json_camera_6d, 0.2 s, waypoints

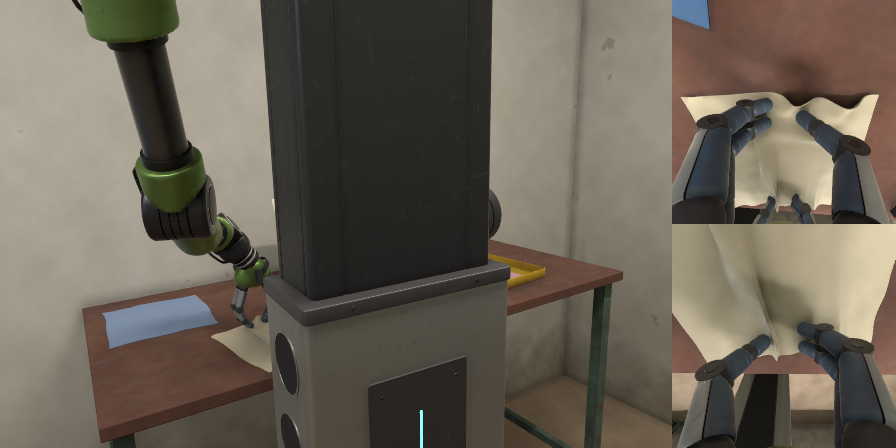R -71 255 1050, 4 98 20, 82 -14 55, 29, tips 0 -24 145, 12 22 146, -12 23 147. L -193 231 1197, 4 98 20, 82 -15 55, 25, tips 0 22 145, 12 -21 146, -12 -21 146. Base. Camera 474, -4 -98 -20
{"right": {"position": [-0.071, 0.255, 1.050], "rotation": [-0.565, -0.144, 0.813, 0.824, -0.141, 0.548], "gripper": 0.029, "thumb": [0.000, -0.024, 0.145], "index": [0.012, 0.022, 0.146], "middle": [-0.012, 0.023, 0.147]}, "left": {"position": [-0.193, 0.231, 1.197], "rotation": [-0.564, -0.142, 0.813, 0.824, -0.149, 0.546], "gripper": 0.025, "thumb": [0.000, 0.022, 0.145], "index": [0.012, -0.021, 0.146], "middle": [-0.012, -0.021, 0.146]}, "base": [0.000, 0.000, 0.000]}

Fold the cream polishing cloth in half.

{"right": {"position": [-0.072, 0.257, 1.049], "rotation": [-0.565, -0.145, 0.812, 0.824, -0.138, 0.549], "gripper": 0.016, "thumb": [0.000, -0.015, 0.142], "index": [0.012, 0.016, 0.144], "middle": [-0.012, 0.016, 0.145]}, "left": {"position": [-0.191, 0.232, 1.197], "rotation": [-0.564, -0.141, 0.814, 0.824, -0.151, 0.545], "gripper": 0.012, "thumb": [0.000, 0.013, 0.142], "index": [0.012, -0.014, 0.144], "middle": [-0.012, -0.014, 0.144]}, "base": [0.000, 0.000, 0.000]}
